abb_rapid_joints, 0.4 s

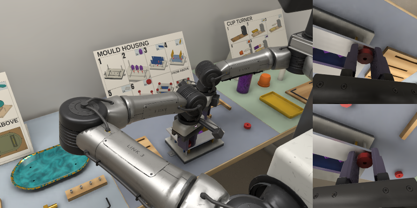R joints 94 28 -99 101 -88 82 41, 512 -84 81, 0 0 -100, 53 -85 0, 26. L joints 98 27 -103 118 -89 78 -77, 419 58 81, 1 0 -100, -22 97 0, 26. Torso joints 225. Base. Camera -74 454 693, 70 -40 -59, -50 -86 -1
T_ROB_R: MoveAbsJ [93.7,27.9,-99.2,100.8,-88.2,82.2,40.5], vmax, fine, tool0;
T_ROB_R: g_MoveTo 26.3;
T_ROB_L: MoveAbsJ [97.7,26.9,-103.4,117.7,-88.8,78.1,-77.2], vmax, fine, tool0;
T_ROB_L: g_MoveTo 26.3;
Set_torso [225.3];
Set_base [0.0,0.0,0.0];

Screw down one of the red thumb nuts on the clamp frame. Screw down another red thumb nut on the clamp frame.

T_ROB_R: MoveAbsJ [93.7,27.9,-99.2,100.6,-88.2,82.2,40.6], vmax, fine, tool0;
T_ROB_R: g_MoveTo 41.3;
T_ROB_L: MoveAbsJ [97.7,26.9,-103.4,117.7,-88.8,78.1,-77.1], vmax, fine, tool0;
T_ROB_L: g_MoveTo 36.3;
